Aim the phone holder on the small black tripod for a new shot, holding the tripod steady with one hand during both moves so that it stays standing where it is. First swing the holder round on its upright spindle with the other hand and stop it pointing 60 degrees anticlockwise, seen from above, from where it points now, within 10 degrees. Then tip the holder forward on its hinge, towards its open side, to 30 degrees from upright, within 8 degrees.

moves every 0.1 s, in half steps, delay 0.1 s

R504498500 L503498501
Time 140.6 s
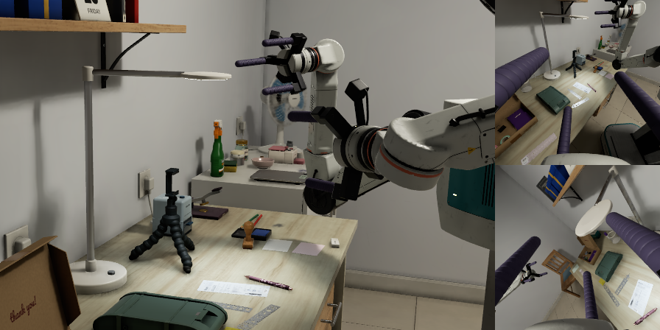C511 R500521652425508434434497575116e557612712 L526545523459511590586473543116e647510473

R503498501
R499498503502500499500 L504498499
R495498504504500499500 L504498499
R491500506506500498500
R487502510507500495500
R482500514509502494500
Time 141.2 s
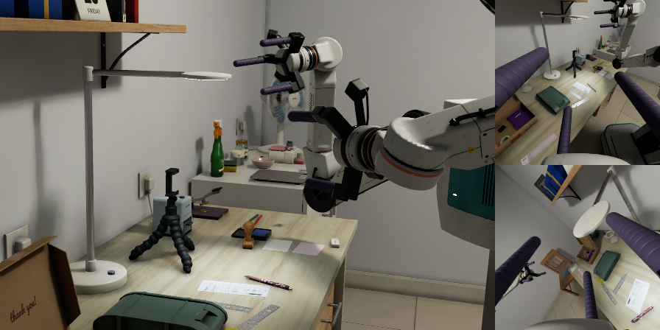C511 R499522653425511435434496575116e557610713 L527545523459511590586473543116e647510473

R477500518510502494500e494472517
R474502521512502493500e494468517
R473502524514502492500e496462523
R472500526515500490500e498458527
R471498529517500489500e495452526
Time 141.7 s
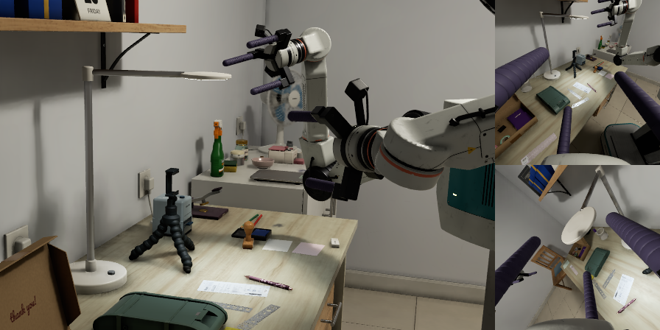C511 R492523658426523437434492575116e557602719 L526545523459511590586473543116e647510473

R470498532517502489500
R470496534517504489500
R473494535517502489500
R474492536517502489500e501440523
R476490536516502487500e497438519
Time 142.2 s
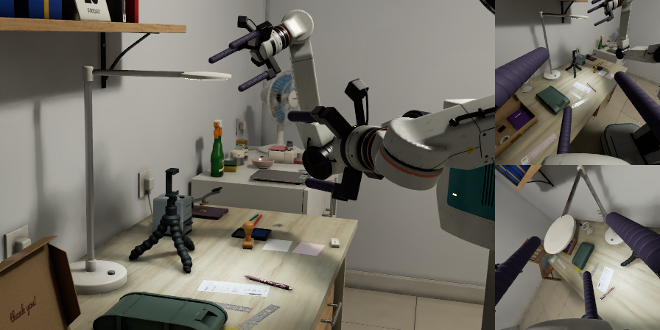C511 R482522667429541443434488574116e557587726 L526545523459511590586473543116e647510473

R478488537516502487500e499434518
R483486537516502487500e502436516
R486484534514502488500
R487480533513502490500
R492478533513502490500
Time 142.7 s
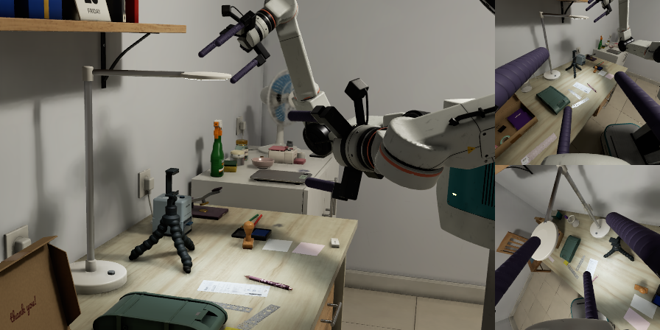C511 R476520678435557451433485572116e557570731 L526545523459511590586473543116e647509473

R493478531513502490500
R496476527511502491500
R499476524508502493500
R501478523508502493500
R501480519506502493500
